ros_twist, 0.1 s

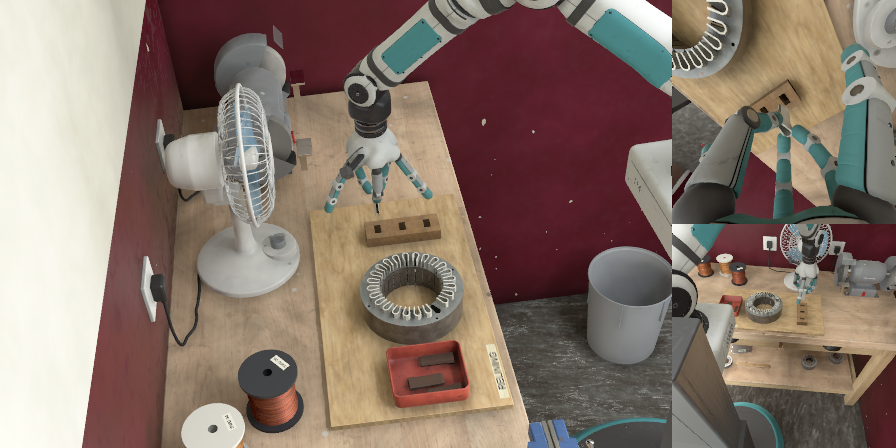R 554 -351 137, 0 0 -100, -1 -100 0, 17, tips 0 -16 146, 94 -31 143, 11 14 147, -10 13 147, -97 -32 142. Camera 707 1025 1288, -4 -75 -66, -99 13 -9

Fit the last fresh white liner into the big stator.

twist: {linear: {x: -0.021, y: 0.081, z: 0.059}, angular: {x: 0.00, y: 0.03, z: 1.12}}
gripper: {position: 0.002}
thumb: {thumb_x: 0.000, thumb_y: 0.000, thumb_z: 0.000}
index: {index_x: -0.012, index_y: 0.003, index_z: 0.001}
middle: {middle_x: 0.000, middle_y: 0.000, middle_z: 0.000}
ring: {ring_x: 0.000, ring_y: 0.000, ring_z: 0.000}
little: {little_x: -0.015, little_y: -0.004, little_z: -0.006}
